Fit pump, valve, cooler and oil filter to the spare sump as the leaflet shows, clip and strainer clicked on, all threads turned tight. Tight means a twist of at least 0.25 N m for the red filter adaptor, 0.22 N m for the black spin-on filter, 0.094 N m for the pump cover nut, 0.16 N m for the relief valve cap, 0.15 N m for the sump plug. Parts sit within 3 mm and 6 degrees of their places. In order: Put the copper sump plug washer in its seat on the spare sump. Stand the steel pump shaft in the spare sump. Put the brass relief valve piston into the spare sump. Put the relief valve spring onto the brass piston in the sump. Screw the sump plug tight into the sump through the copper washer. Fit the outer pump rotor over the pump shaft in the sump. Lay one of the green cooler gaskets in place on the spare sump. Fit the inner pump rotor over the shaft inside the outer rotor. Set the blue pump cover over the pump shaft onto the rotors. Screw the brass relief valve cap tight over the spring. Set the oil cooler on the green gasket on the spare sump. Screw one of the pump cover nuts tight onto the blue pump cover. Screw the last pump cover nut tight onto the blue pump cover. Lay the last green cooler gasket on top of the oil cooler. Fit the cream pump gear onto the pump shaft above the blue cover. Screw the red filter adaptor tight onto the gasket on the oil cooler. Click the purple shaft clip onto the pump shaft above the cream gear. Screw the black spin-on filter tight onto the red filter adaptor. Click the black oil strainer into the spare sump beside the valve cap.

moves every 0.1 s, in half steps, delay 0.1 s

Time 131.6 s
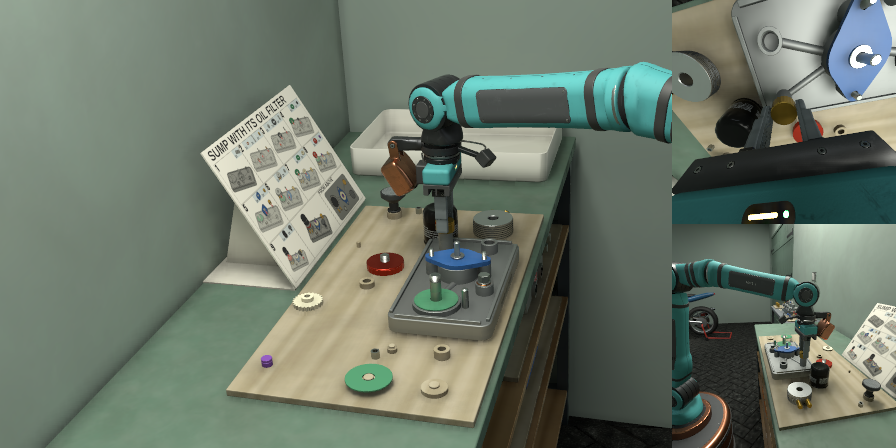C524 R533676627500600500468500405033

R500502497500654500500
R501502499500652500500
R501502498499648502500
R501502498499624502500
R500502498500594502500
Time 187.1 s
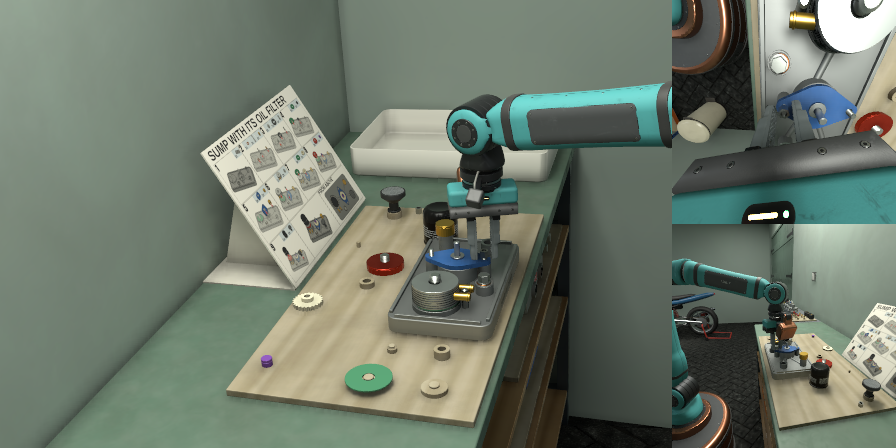C524 R546677597500600500400500494023

R502498499500350500500
R501498498500348500500
R501498498500348500500
R502498499500348500500
R502498499500348500500
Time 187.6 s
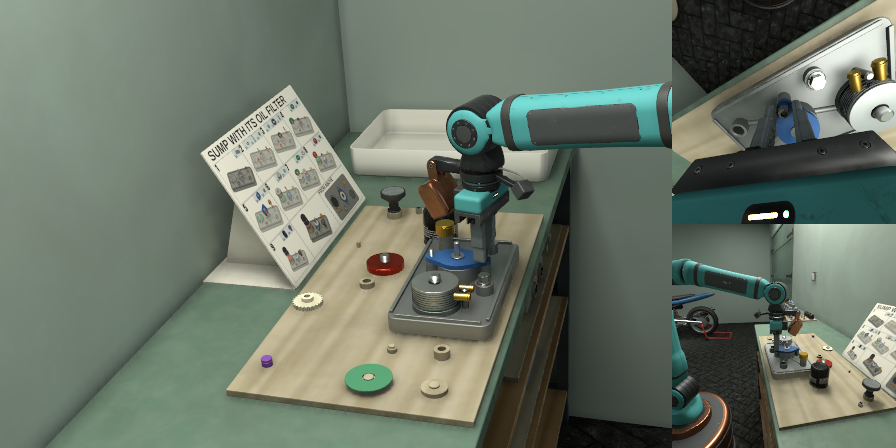C524 R546677597500600500452501412023

R502498499500348500500
R502498498500348500500
R502498498498350500500
R501496498498350499500
R501496498500350500500
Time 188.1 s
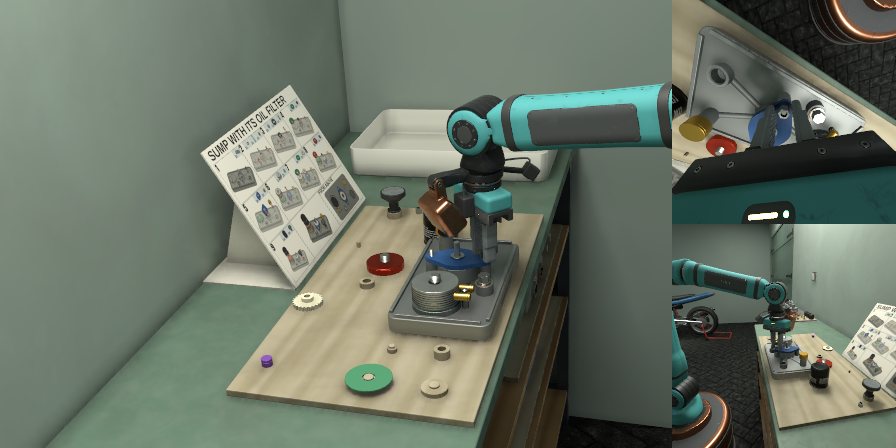C524 R546677597500600501548500412023

R501498498500348500500
R502498499500356500500
R502498499500392500500
hold
hold
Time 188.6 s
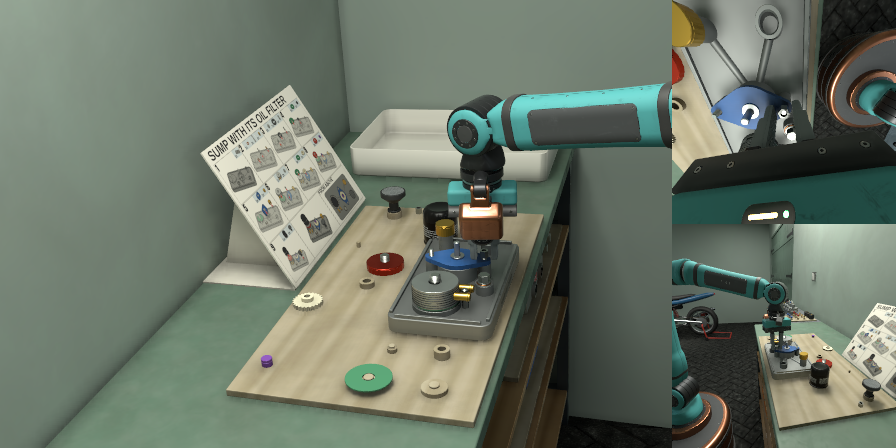C524 R546677597500600500599500489023

hold
hold
hold
R502498498500544500477
R502498498500588500500
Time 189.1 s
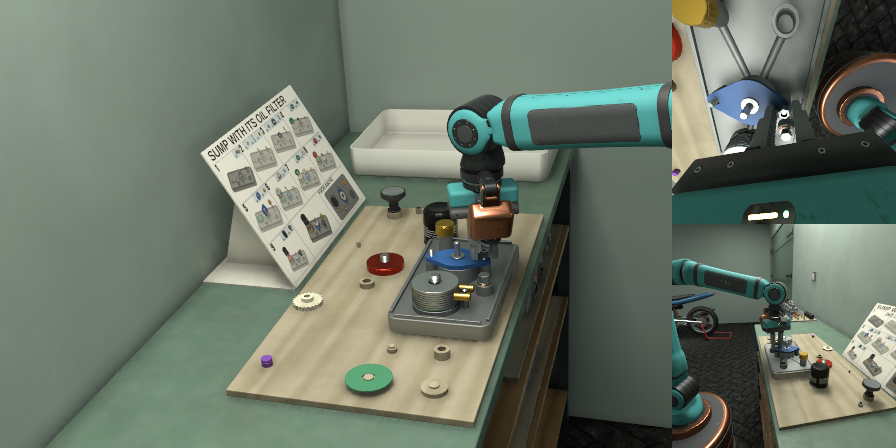C524 R546677597500600500600500501023

R502498498500628500500
R502498498500644500500
R501498497500650500500
R501498497500650500500
R501498499501650501500
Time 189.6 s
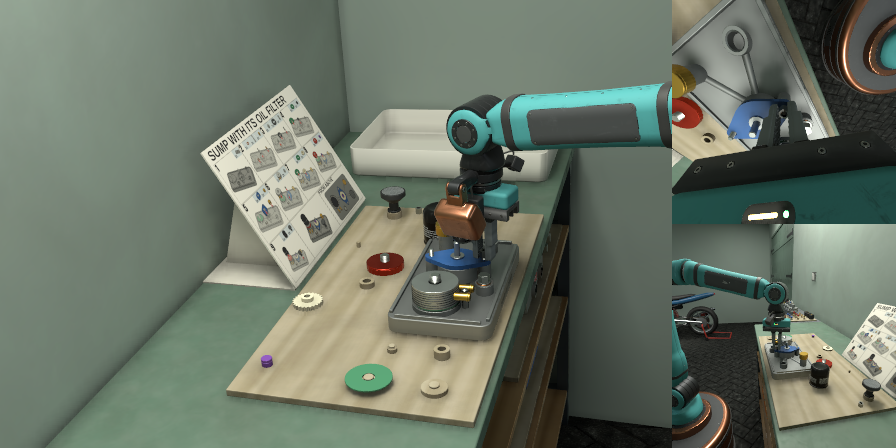C524 R546677597500600500581500441012

R501498498502652501500
R501498498502652501500
R500498498500652500500
R500498498500652502500
R502498498500652502500
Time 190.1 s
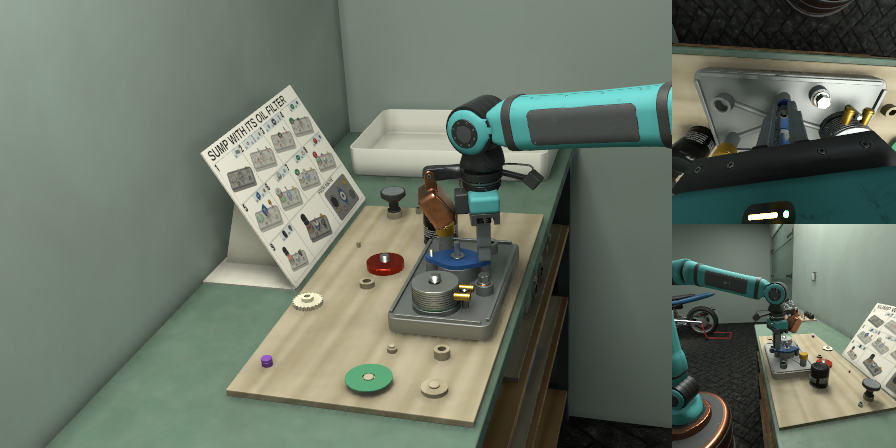C524 R546677597500600500484500401012

R501498497503652501500
R502498499502650499500
R501498499500650500500
R501498498500650500500
R501498498500652500500
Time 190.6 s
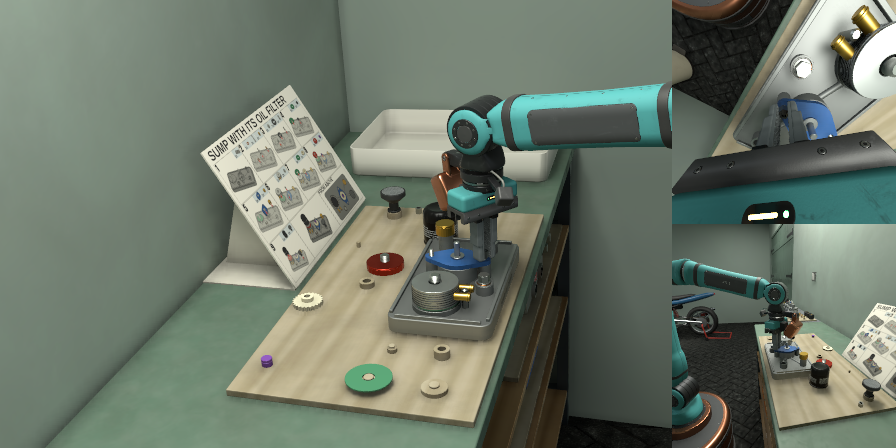C524 R546677597500600500408500461012

R502498498500652500500
R502498498500652500500
R502498500500646500500
R502498499500622500500
R502498499500592500500
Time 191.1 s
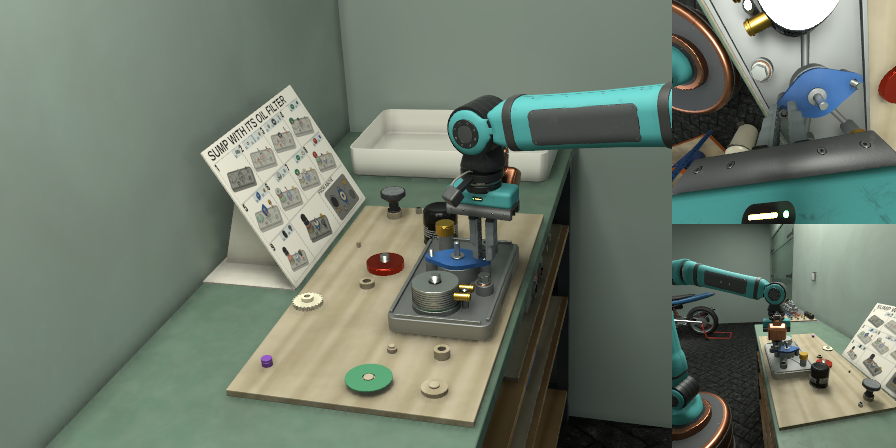C524 R546677597499600500412500548012

R501498499500568500500
R501498498500556500500
R501498498500552500500
R501498498500556500500
R501498498500580500500
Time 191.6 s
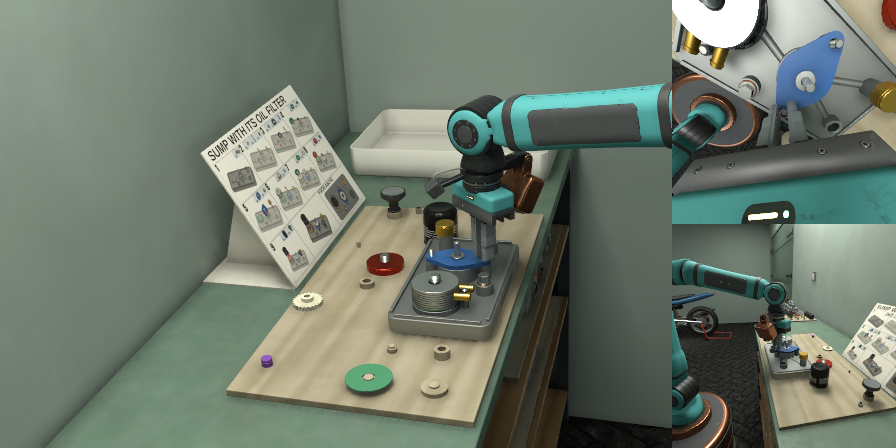C524 R546677597500600500456500590012

R503498499500610500500
R502498499500632500500
R502498498500638500500
R502498498500604500500
R501498498500562500500
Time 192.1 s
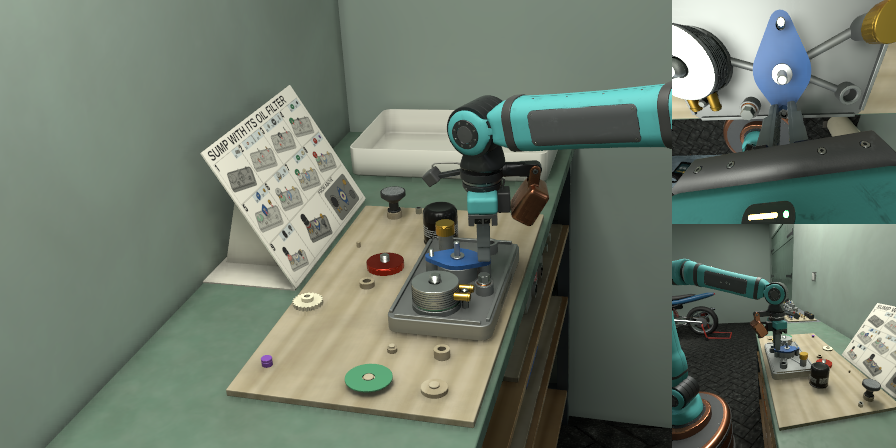C524 R546677597500600501523499597012

hold
hold
hold
hold
R502498499500456500511
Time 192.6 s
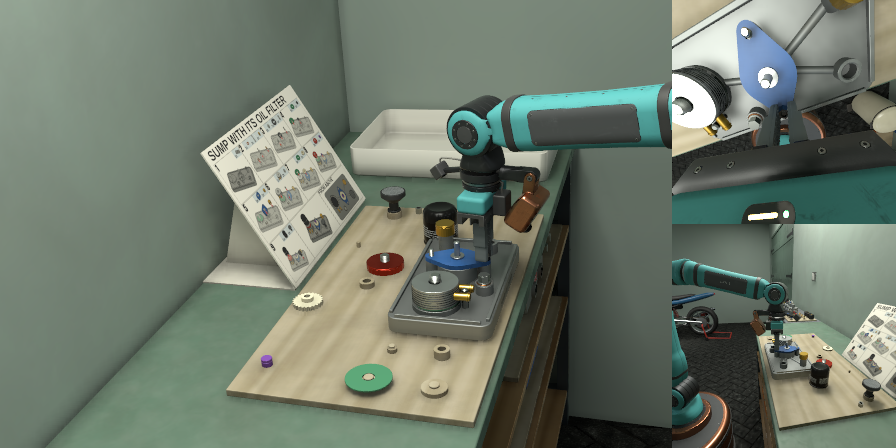C524 R546678597500600501549499587012

R502498499500412500500
R502498499500372500500
R501496497500356500500
R502496498500350500500
R502496498500350500500
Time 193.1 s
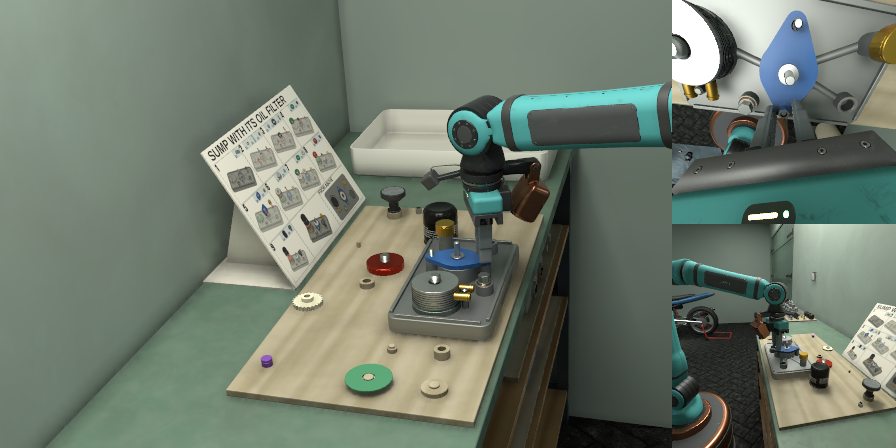C524 R546678597500600500487500599023

R502498499500348500500
R501498498500348500500
R501498498500348500500
R501498499500350500500
R502498499500350500500
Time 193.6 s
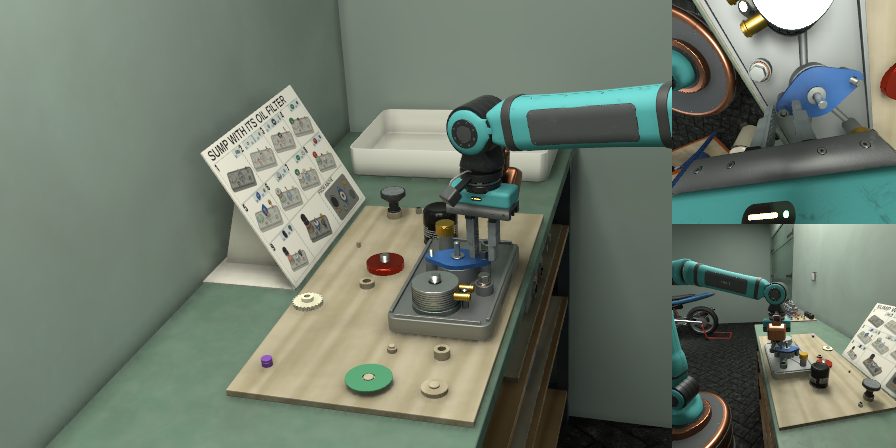C524 R546677597500600500409500542023

R501498497501348502500
R502498498502348502500
R502498498502348502500
R502496499502348501500
R501496498500348500500
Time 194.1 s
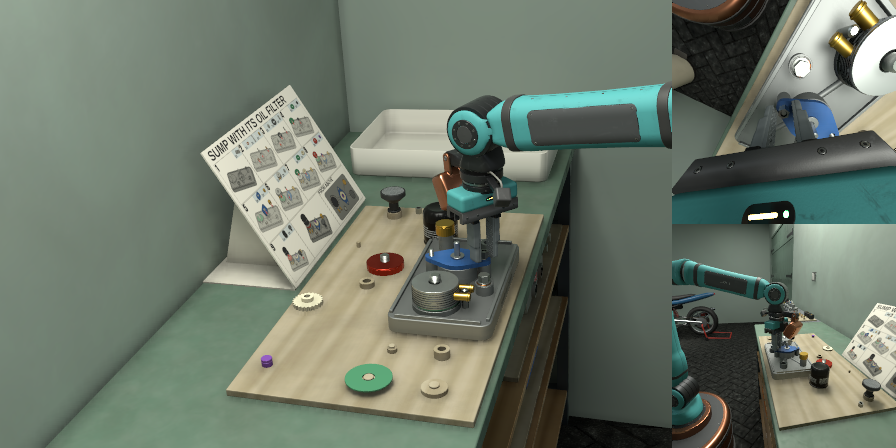C524 R546678597500600500411500455023

R501498498500348500500
R502498499500350500500
R502498499500350500500
R501498498500350500500
R502498498500348500500
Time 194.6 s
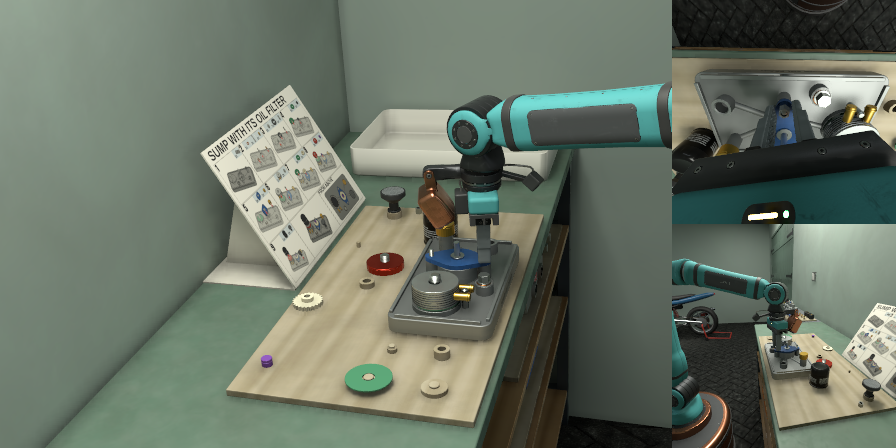C524 R546677597500600500500500400023

R502498498500348500500
R503498499500348500500
R501496498500348500500
R501498498500348500500
R502498499500356500500
